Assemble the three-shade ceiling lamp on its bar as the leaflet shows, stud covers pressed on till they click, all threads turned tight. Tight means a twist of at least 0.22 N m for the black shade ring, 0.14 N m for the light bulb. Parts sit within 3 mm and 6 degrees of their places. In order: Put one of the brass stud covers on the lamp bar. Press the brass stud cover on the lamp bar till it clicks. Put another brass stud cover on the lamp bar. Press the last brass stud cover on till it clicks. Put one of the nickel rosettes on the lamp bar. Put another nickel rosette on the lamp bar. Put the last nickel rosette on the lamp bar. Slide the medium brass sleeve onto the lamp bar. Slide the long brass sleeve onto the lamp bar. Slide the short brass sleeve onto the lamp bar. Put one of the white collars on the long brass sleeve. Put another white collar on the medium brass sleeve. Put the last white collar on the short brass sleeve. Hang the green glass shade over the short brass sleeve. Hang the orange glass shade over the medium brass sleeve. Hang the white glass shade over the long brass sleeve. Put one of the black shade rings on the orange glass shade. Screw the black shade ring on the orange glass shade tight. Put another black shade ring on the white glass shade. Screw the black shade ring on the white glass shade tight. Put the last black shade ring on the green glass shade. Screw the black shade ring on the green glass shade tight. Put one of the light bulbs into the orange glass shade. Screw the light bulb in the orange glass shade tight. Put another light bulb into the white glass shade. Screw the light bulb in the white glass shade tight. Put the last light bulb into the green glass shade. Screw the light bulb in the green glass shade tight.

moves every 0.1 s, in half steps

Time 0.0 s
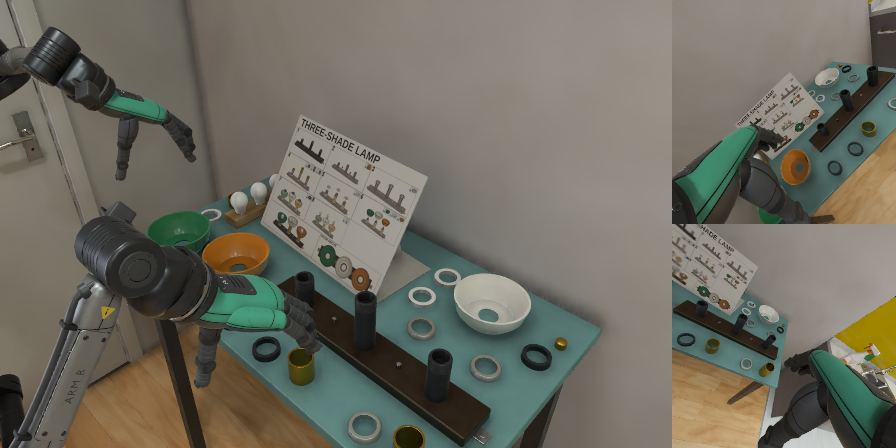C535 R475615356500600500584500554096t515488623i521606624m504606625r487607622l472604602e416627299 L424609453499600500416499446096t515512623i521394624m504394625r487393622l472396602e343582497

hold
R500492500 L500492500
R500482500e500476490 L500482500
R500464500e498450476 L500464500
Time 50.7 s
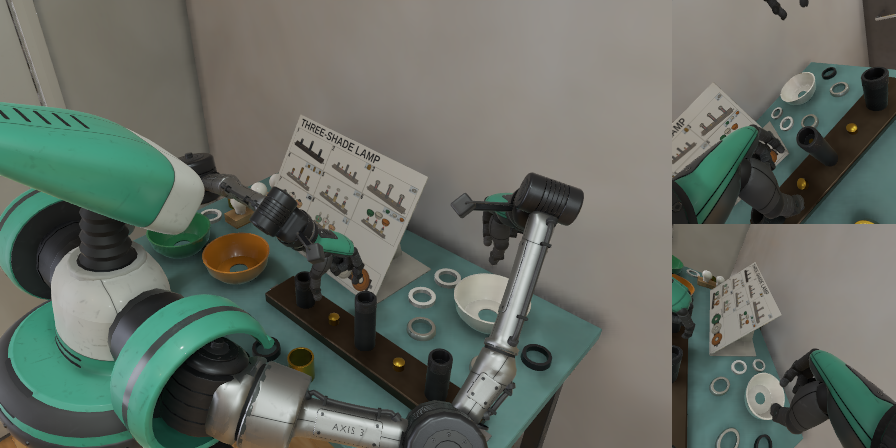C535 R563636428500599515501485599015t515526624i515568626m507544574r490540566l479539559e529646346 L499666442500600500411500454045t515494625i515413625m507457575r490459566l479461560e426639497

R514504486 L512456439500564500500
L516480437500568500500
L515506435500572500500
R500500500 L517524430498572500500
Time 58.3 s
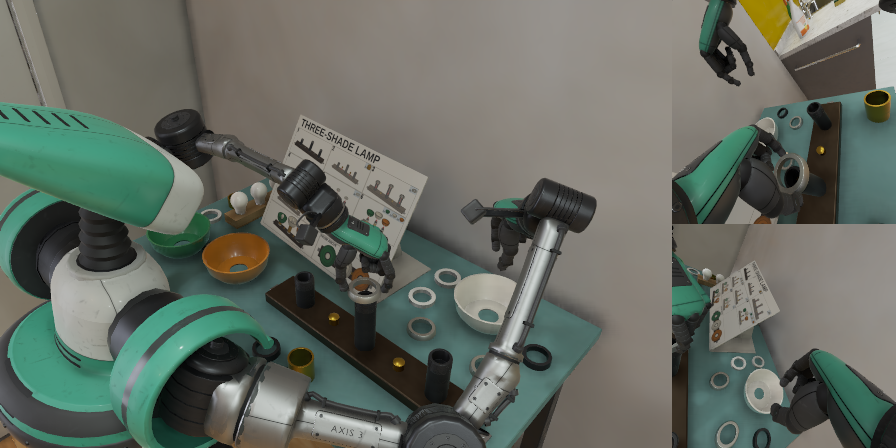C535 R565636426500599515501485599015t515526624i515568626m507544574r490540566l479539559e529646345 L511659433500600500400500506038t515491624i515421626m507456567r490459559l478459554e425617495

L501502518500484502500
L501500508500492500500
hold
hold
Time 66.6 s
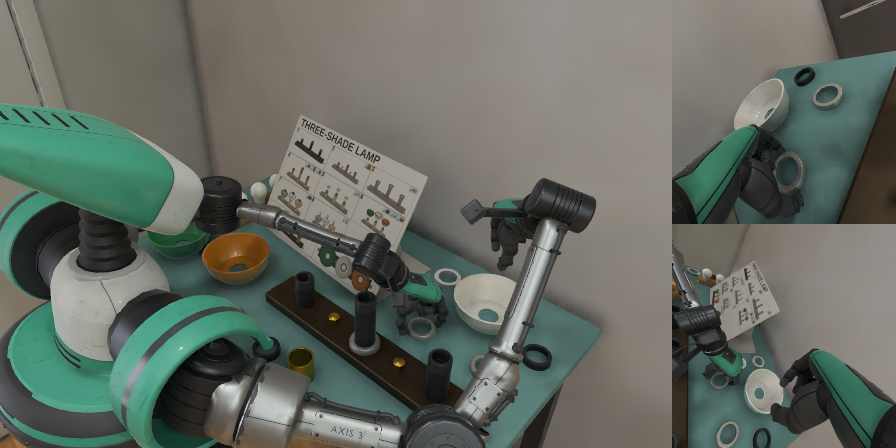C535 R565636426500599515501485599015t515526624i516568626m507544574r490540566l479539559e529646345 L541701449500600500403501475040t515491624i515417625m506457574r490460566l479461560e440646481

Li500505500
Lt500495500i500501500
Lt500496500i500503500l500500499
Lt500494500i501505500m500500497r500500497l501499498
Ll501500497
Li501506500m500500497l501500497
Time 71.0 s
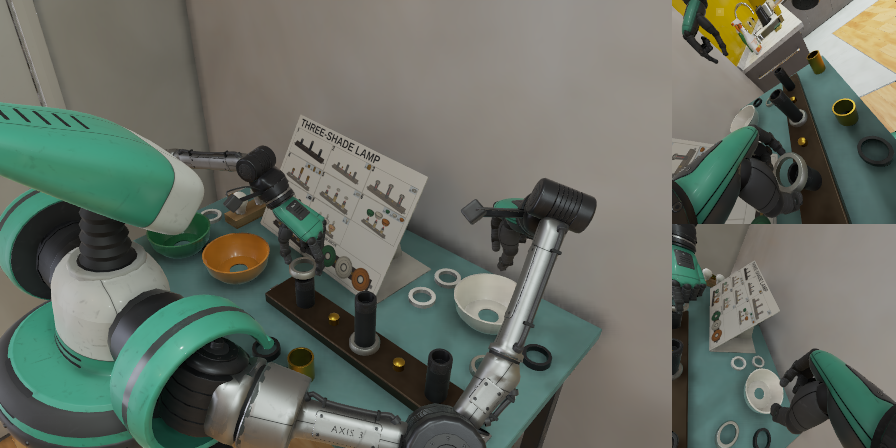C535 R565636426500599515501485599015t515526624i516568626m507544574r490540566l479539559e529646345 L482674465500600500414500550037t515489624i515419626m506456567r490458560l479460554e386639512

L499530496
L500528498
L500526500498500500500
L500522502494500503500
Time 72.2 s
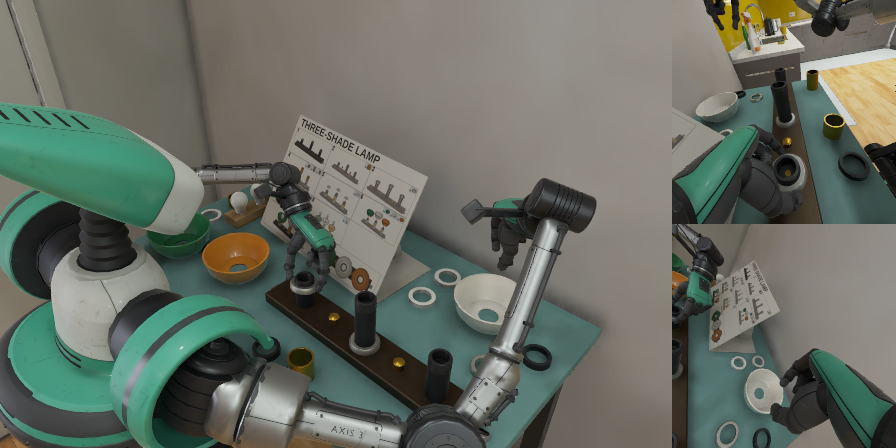C535 R565636426500599515501485599015t515526624i515568626m507544574r490540566l479539559e529646345 L482683465476588459414500550037t515489624i515419626m506456567r490458560l479460554e391650510

L503520504470500517500e517520493
L501532504476500514500e513522492
L498544502t499496500i500506500
L498548500i501507499
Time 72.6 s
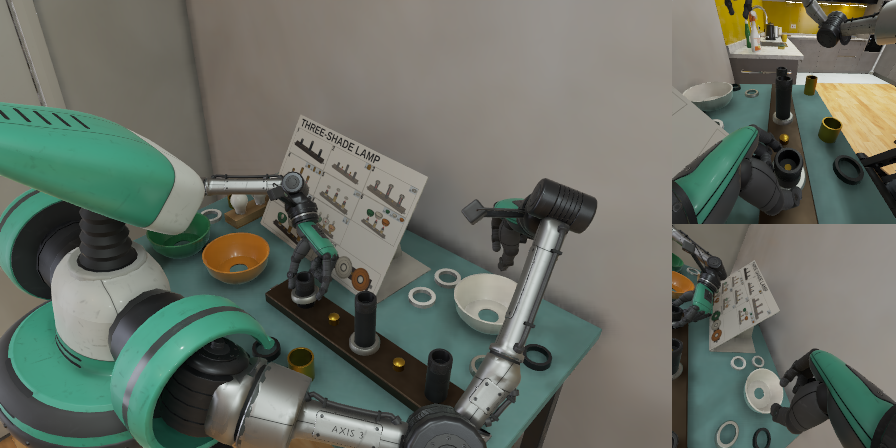C535 R565636426500599515501485599015t515526624i516568626m507544574r490540566l479539559e529646345 L482689465469579447414500551032t517484624i515420626m506456567r490458560l479460554e394654509

L498540500500500500500
L498526502t499497499
L498514502
Lt497497500i500506500
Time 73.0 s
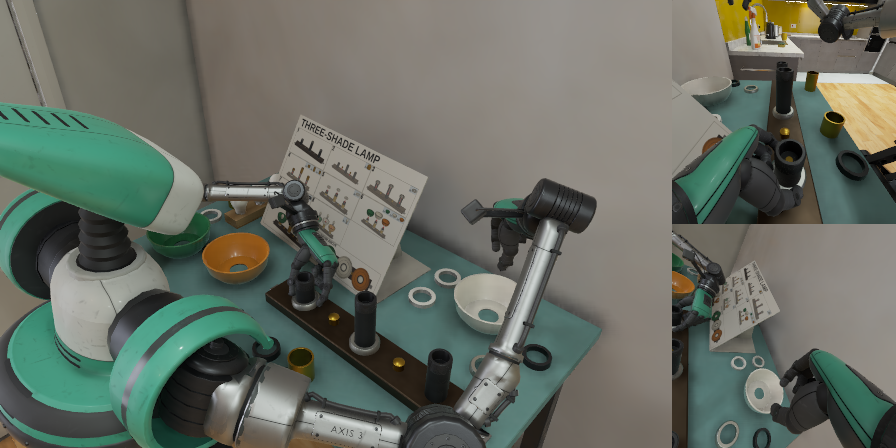C535 R565636426500599515501485599015t515526624i516568626m507544574r490540566l479539559e529646345 L483694465469579447414500551031t519484624i516420625m506456567r490458560l479460554e394656508

hold
hold
L498506498t498499500i500504500
L498504498t500500499i500501500
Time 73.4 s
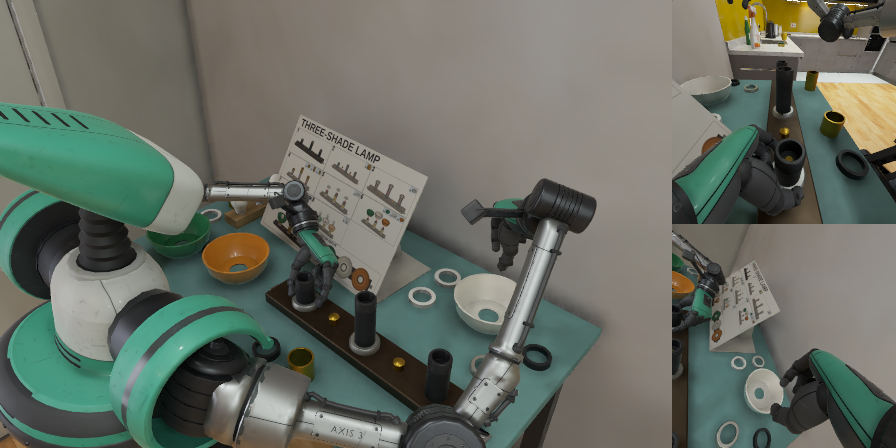C535 R565636426500599515501485599015t515526624i516568626m507544574r490540566l479539559e529646345 L482694465468579447414500551032t519485624i515421626m506456567r490458560l479460554e394656508

Lt500501500i500498500
L498500500t500501500i500497500
Lt499502500i500497500
Lt500503500i500497500
Lt498507500i500494500m500500503r500500502l500500502
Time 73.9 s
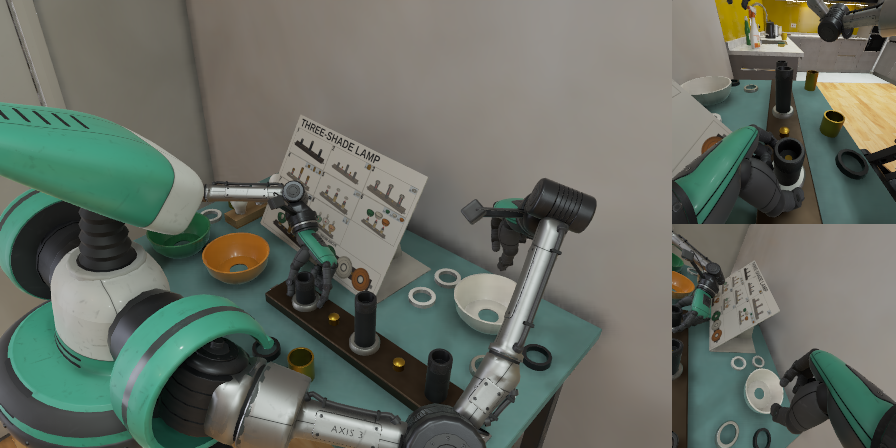C535 R565636426500599515501485599015t515526624i515568626m507544574r490540566l479539559e529646345 L482694465469579447414500551036t519487624i515417626m506456567r490458560l479460554e394656508

Lt497506500i500496500m500501505r500502503l500501502
Lt497505500m500500505r500502503l500502503
R500502500t500497500i499503499 L500498500m500500504r500501503l501501503
R500512500500498500500t500492500i499508499 L503488504t499501500m500500503
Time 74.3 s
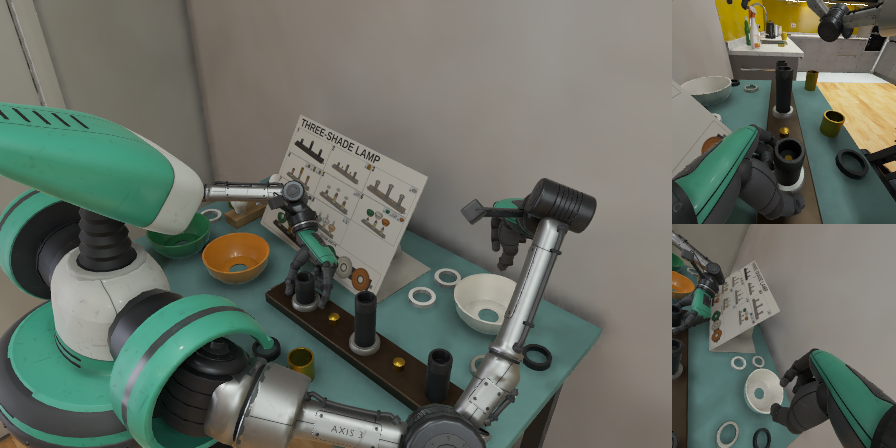C535 R565636426500599515501485599015t515526624i515568625m507544574r490540566l479539559e529646345 L482694465469579447414500551045t516494624i515413626m506456572r490460564l479462558e394656508

R502526498498496500500t501486500i500513500 L503476508r500500502
R504546497496494501500t500483500i500517500 L508456513t499500500l500499501
R506566497494492499500t500487500 L511440518r500500501
R506588497494488499500i500507500 L514428522l500500501e515468506
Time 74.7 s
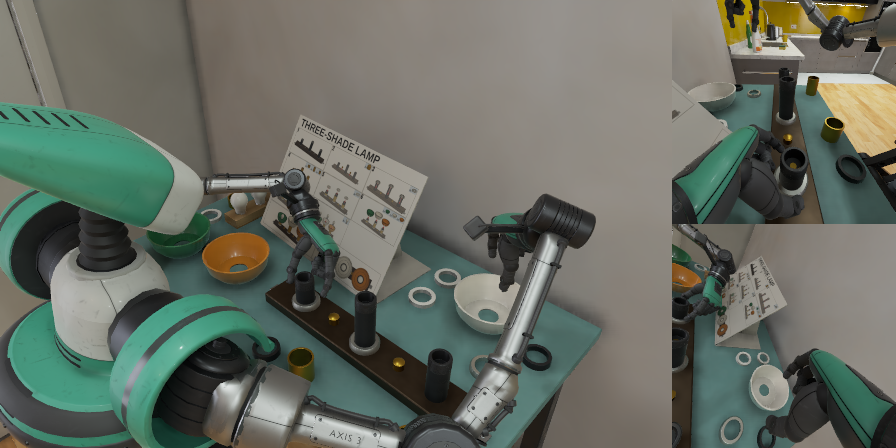C535 R565643426499599513498487599038t515511624i515584625m507544574r490540566l479539559e528649343 L483688467469579447414500550045t515494624i515413626m506456574r490460565l479461559e396653508

R507602495492486499500 L512430522e515466506
R507610495492484499500 L509446519
R507610495492484499500 L506464513
R506610497492484499500 L503482506
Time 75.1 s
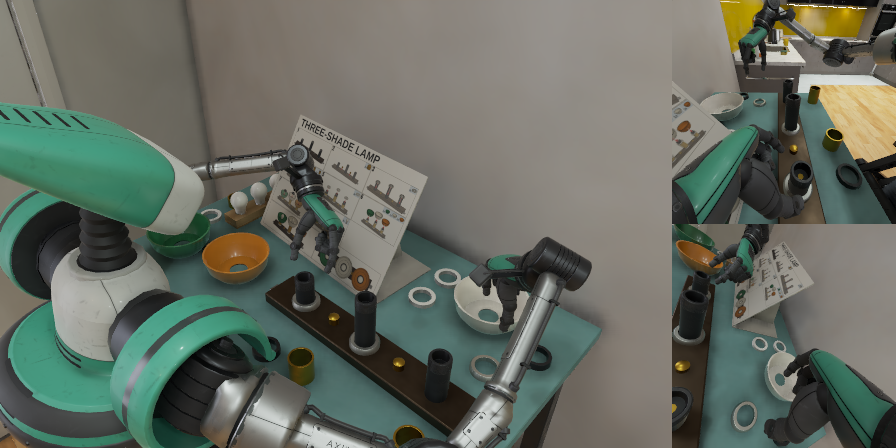C535 R567667424499600507486493599045t515506624i515588625m507544574r490540566l479539559e526655340 L486675472469579447414500550045t515494624i515413626m506456574r490460566l479461560e398648509

R506608497491486497500
R506596497493488497500
R506580497493490497500
R504556497496492499500
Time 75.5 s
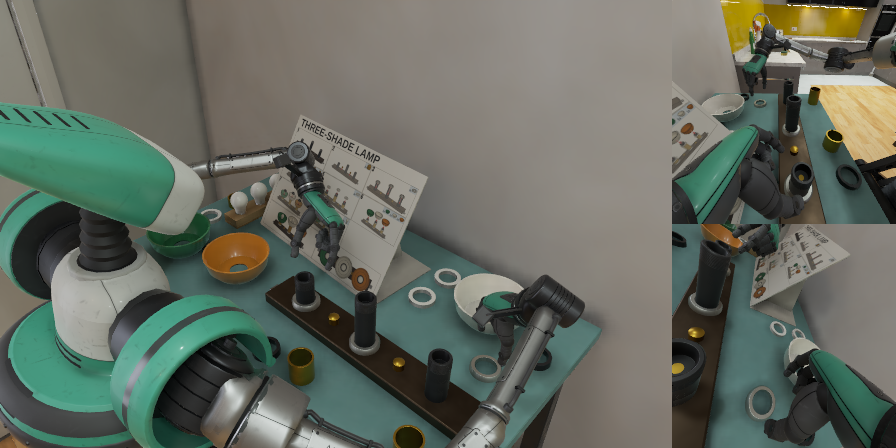C535 R569687424500600501477499597045t515506624i515588625m507544574r490540566l479539559e524661341 L486674472469579447414500550045t515494624i515413626m506456574r490460566l479461560e398648509

R502536498
R500516498500498500500
hold
R500500500
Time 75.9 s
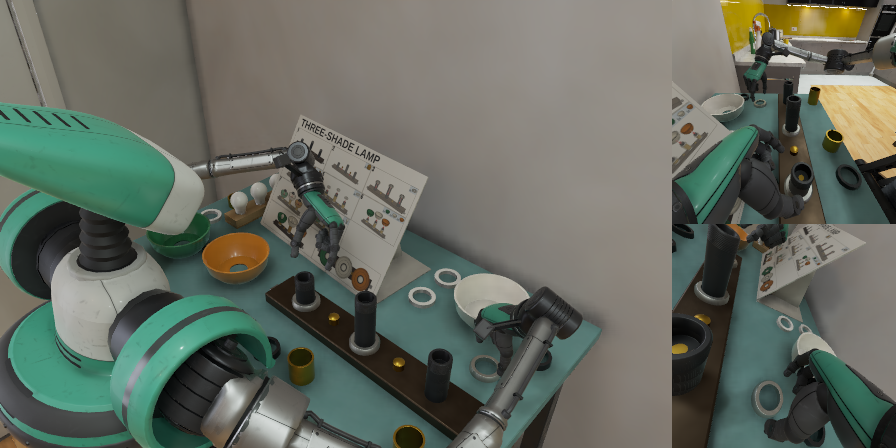C535 R569692423500600501475499597045t515506624i515588625m507544574r490540566l479539559e523662341 L486674472469579447414500551045t515494624i515413626m506456574r490460566l479461560e398648509

hold
R500502500
R498512500
R496526501
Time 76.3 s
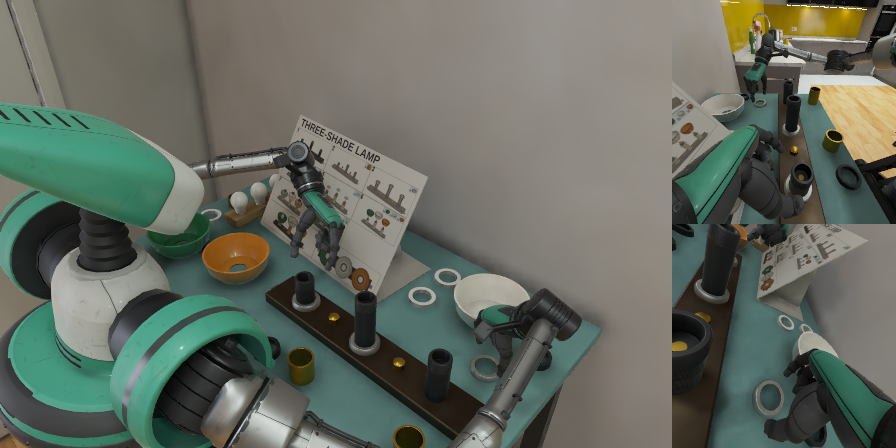C535 R569693424500600500475499597045t515506624i515588625m507544574r490540566l479539559e523662341 L486674472469579447414500551045t515494624i515413626m506456574r490460566l479461560e398648509

R496536503
R496538503500500498500
R498532500
R498524498e499500496
